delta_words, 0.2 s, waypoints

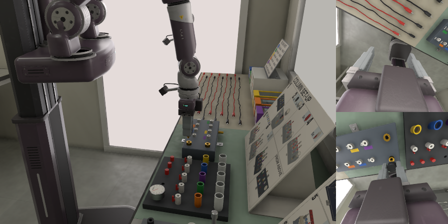R 65 420 853, 1 100 0, -23 1 -97, 25. L 75 314 1265, 0 100 0, 6 0 -100, 94. Base. Camera 1297, 0 38 92, 100 1 0

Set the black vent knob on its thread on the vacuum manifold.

R right 2 down 16 tipnear 1 ccw 1 close 5 L left 1 B501501500
